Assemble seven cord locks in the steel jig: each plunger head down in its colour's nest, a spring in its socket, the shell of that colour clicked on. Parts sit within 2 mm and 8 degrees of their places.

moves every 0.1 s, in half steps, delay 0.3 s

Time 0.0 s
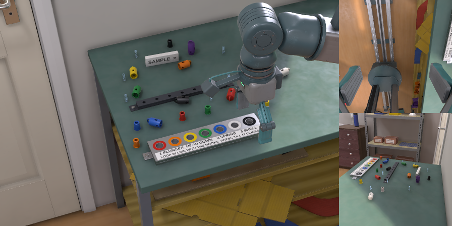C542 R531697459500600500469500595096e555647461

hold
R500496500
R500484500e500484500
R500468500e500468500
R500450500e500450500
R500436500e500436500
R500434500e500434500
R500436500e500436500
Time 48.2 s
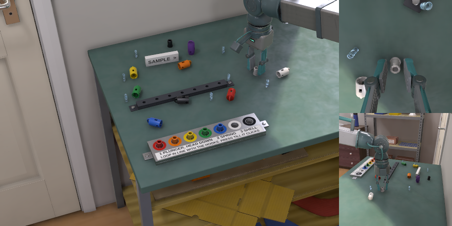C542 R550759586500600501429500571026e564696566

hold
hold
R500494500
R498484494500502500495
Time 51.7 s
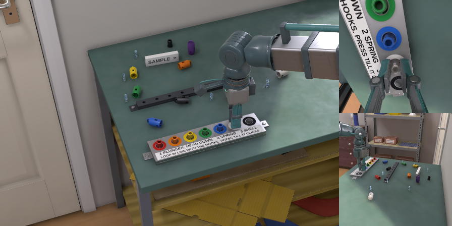C542 R529757527500600500484500599014e550694514

R500498500
R500494500
R498484501
R497464508500504500500
R490444522500510500500
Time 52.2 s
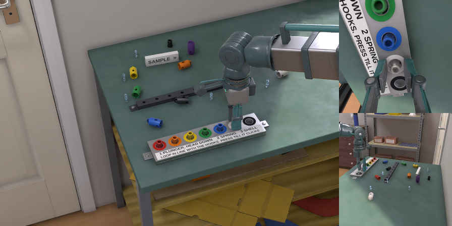C542 R529757527500600500484500599025e550694515

R476428555500522500500
R462428588503536500500
R447442619504548502500
R439462639504556502500
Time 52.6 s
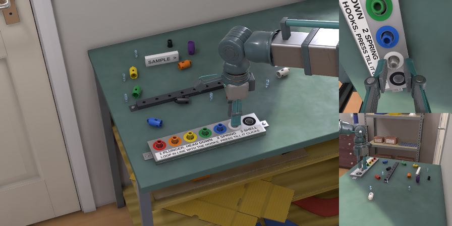C542 R528752528500600500486500599025e549690515

R434480648505560503500
R433492652505560503500
R433498652504560505500
R434500651504562505500
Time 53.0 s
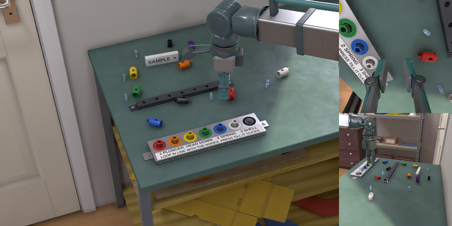C542 R521742545500600502509498600025e541682530

R434500651504562505500
R434502651504562505500
R433510652505560506500
R433520652505560506500
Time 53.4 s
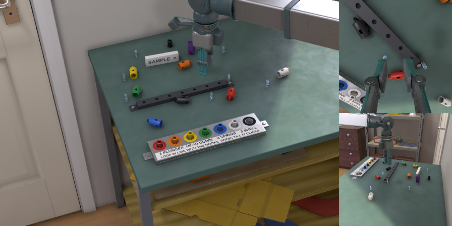C542 R510741569499600504543497590025e530682552

R433534652504560507500
R433544649504560507500
R438550643504558507500
R444548629502552506500
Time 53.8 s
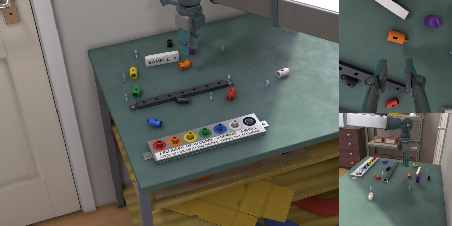C542 R499743594498600507571497570025e519683574

R458538596501540504500
R472524563503526503500
R488512532
R495504512
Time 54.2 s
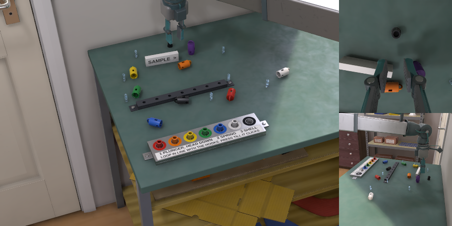C542 R489750618497600509590499543025e508690595

hold
hold
hold
R502512499
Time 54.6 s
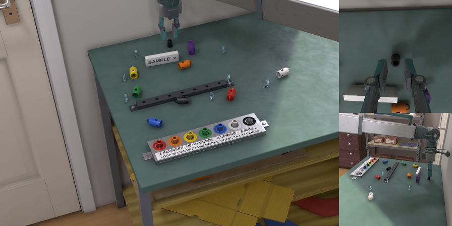C542 R485753626497599510594500533025e504693602

R502522499
R502530499
R500528500
hold
R500510500
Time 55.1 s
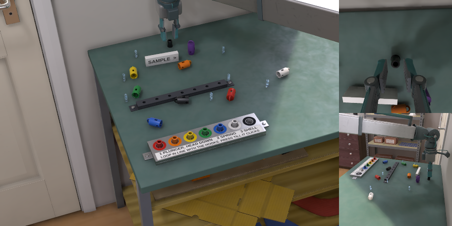C542 R485755626497599510594500533025e504694602

hold
hold
hold
R500500500498500501485
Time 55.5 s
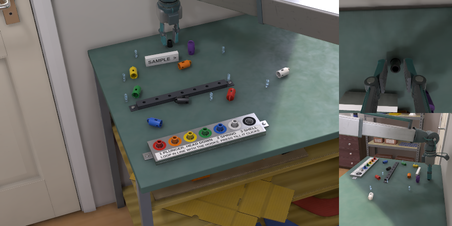C542 R485758626497599510594500533025e504697602

hold
hold
hold
hold
hold
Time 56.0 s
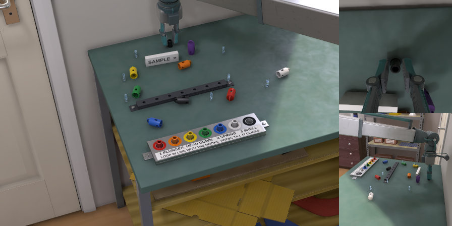C542 R485758626496599510594500533017e505698602

R499498498500502500495
R500492497
R507476486500506500500
R520454467500512500500
R538438436500524500500
R554434404499536498500
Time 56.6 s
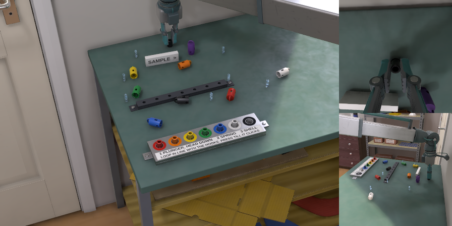C542 R485758625496599510595500532014e504697602

R567444382497544500500
R574466368497550500500
R576482364497552500500
R577494363499552498500
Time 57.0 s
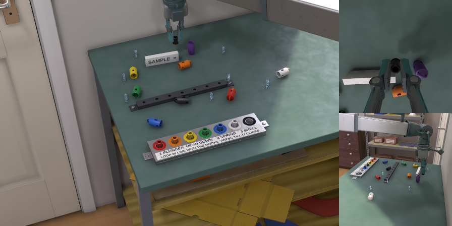C542 R491748615498600510598500519014e509690594

R577498363499552498500
R577500363499552498500
R577500363499552498500
R579502364499552498500
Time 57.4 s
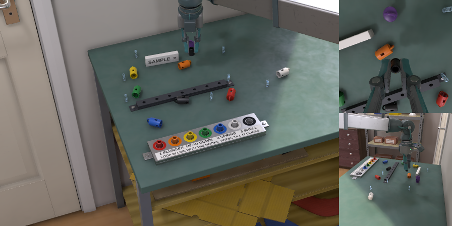C542 R504745593501600509599500490014e520685573

R577504363499552498500
R576510364500552500500
R576516364500552500500
R576524364502552499500
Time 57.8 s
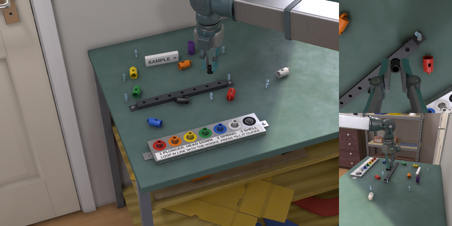C542 R517745570504600508592500461014e532685552

R576530367502550499500
R572532375502546499500
R559526397502538499500
R542520430499528498500
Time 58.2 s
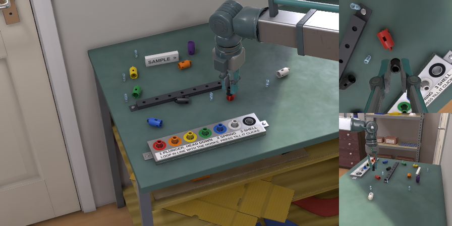C542 R529748548506600507577500436014e544686532

R523510459499516498500
hold
hold
hold
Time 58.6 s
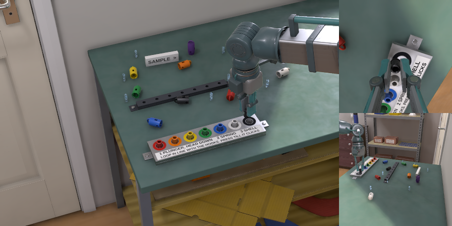C542 R538752532508599507562500422014e554690516

hold
R500506500
R502510499501502502500
R502516499
R502518499
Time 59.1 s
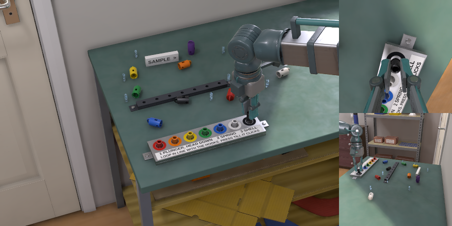C542 R539753531509599506561499421014e555690514

R500518500
R500516500
hold
R500506500
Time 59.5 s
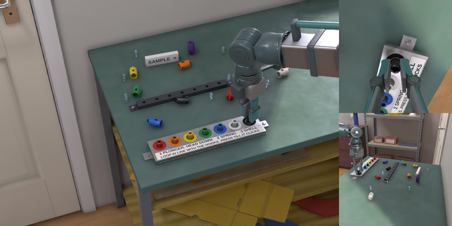C542 R539755530508599507560500420014e555692514

hold
hold
R500502500500500500511
hold
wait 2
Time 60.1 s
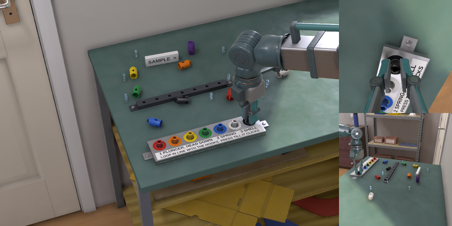C542 R539757530508599507560500420014e555693514

hold
hold
R500496500
R500488500
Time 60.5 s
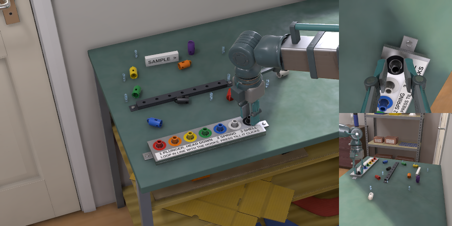C542 R539757530508599507560500420025e555694514

R496478501500498500500
R487466503
R464466513498494501500
R429474524496490501500
R395488537496484501500
